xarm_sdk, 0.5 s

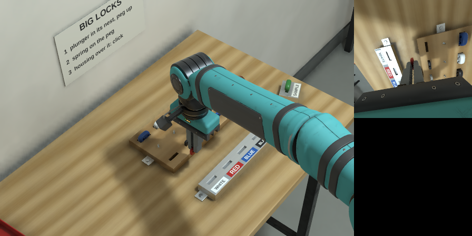R 618 68 75, 0 0 -100, 92 40 0, 6. Camera -210 479 1141, 63 -28 -72, -43 -90 -3
arm.set_servo_cartesian([617.5, 67.9, 75.0, 179.9, 0.0, 113.6])
arm.set_gripper_position(46)

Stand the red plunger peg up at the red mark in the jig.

arm.set_servo_cartesian([566.7, 6.2, 56.0, 180.1, 0.3, 113.6])
arm.set_gripper_position(0)
